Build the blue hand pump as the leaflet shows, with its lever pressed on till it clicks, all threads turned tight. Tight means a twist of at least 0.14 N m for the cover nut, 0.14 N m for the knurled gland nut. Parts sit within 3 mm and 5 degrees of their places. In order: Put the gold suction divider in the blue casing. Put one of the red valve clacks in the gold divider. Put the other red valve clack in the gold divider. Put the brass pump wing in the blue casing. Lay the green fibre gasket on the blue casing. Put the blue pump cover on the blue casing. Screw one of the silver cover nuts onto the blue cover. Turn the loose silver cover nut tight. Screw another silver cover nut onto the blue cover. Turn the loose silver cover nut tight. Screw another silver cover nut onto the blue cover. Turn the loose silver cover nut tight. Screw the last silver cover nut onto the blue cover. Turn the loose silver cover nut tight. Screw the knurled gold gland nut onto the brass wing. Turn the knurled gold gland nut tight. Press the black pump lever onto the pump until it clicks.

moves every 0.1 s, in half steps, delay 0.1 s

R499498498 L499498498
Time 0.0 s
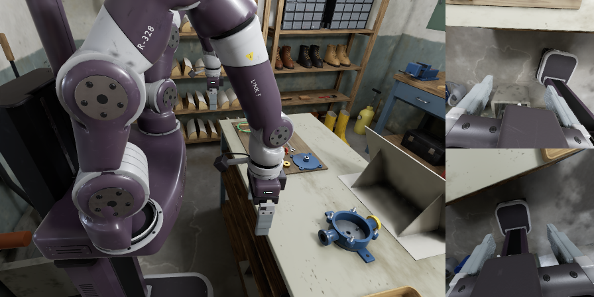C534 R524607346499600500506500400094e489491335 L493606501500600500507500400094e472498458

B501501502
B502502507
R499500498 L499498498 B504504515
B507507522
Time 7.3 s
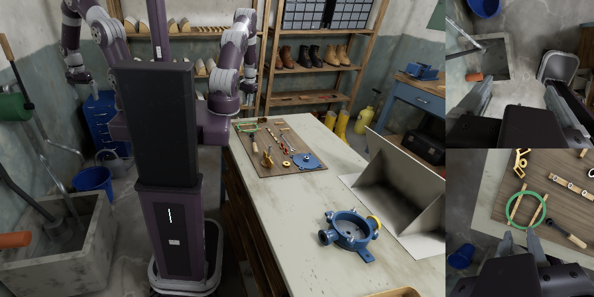C534 R542639573499600499569500428026e527525532 L337613528500600500600500494094e377506501

R599546565502540499500
R591546560502538496500
R579548551502534496500
R554548536502524496500
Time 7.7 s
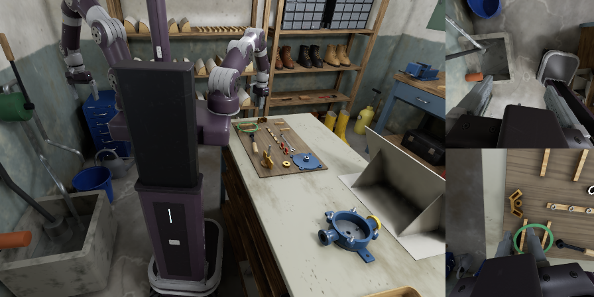C534 R561649587499600499547499412026e538544539 L337613528500600500600500494094e377506501

R533550520503514498500
R516548511
R508544505
R503526501
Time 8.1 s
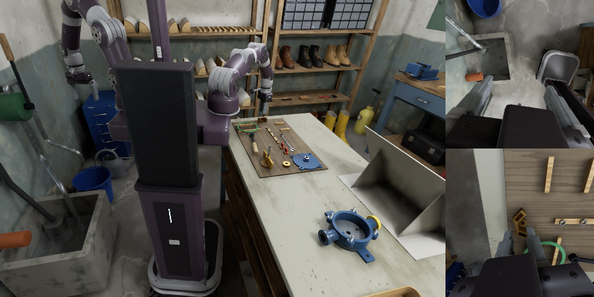C534 R567658591499600499539500408026e543559541 L337613527500600500600500494094e377506501

hold
hold
hold
R499500498
R499504498500502500500
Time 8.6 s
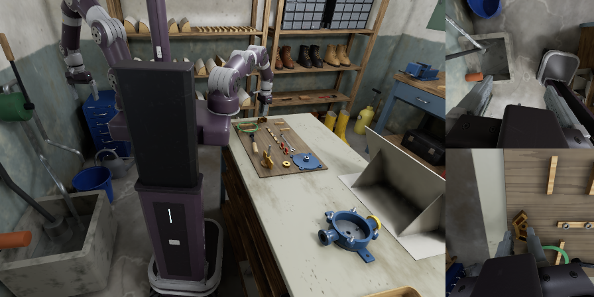C534 R568661591500600500539500408026e543562541 L337613527500600500600500494094e377506501

R495522499
R488540500
R491542501
R497532499
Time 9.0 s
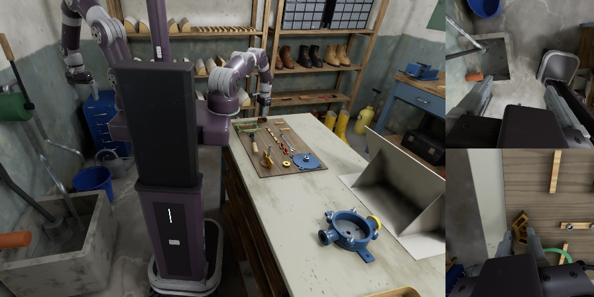C534 R567665591500600500538500408026e542566542 L337613527500600500600500494094e377506501

R499516498
hold
hold
R501498497
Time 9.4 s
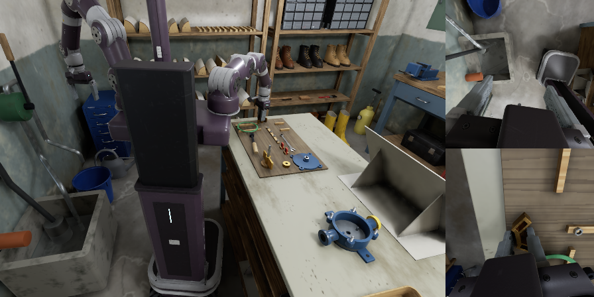C534 R566670591500600500538500408026e542570542 L337613527500600500600500494094e377506501

hold
hold
hold
R501498497
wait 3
R501498497500500500485
hold
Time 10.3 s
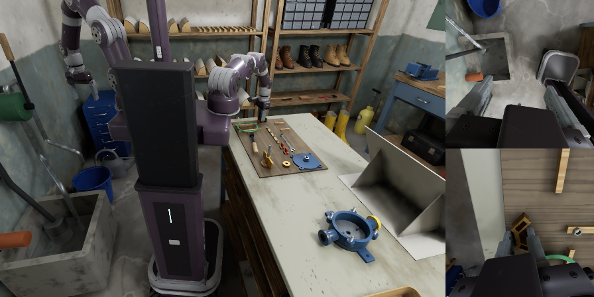C534 R566670591500600500538500408026e542570542 L337613527500600500600500494094e377506501

hold
hold
hold
hold
R499478498500500500506
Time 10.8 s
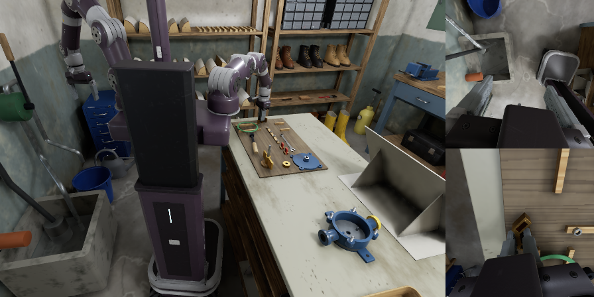C534 R566670591500600500538500408015e542570542 L337613527500600500600500494094e377506501

R499458498
R500448500
R501454497
R501470497
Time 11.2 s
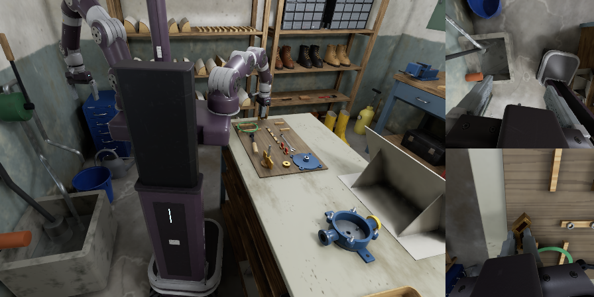C534 R566663591500600500538500408015e542564542 L337613527500600500600500494094e377506501

hold
hold
hold
hold
B498499500
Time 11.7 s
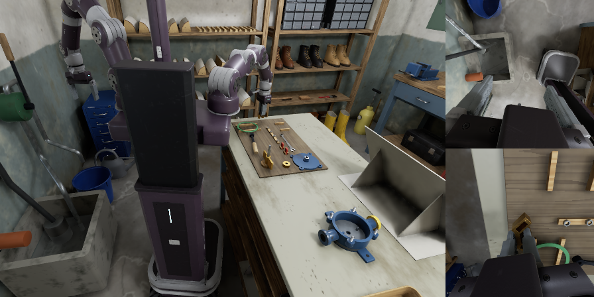C534 R566661591500600500538500408015e542562542 L337613528500600500600500494094e377506501

B489496499
B474490498
B461485497
B453482496
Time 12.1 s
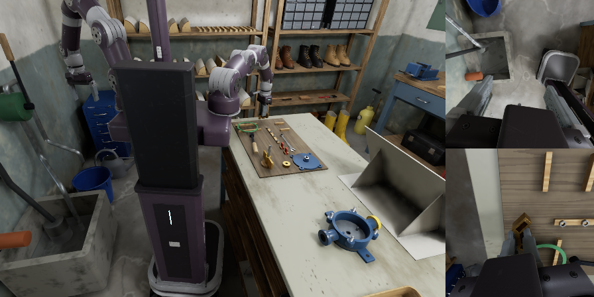C534 R568662587500600499538499408015e544561536 L338614525501600499600499494094e378506496

B453482496
B460485497
B474490498
hold
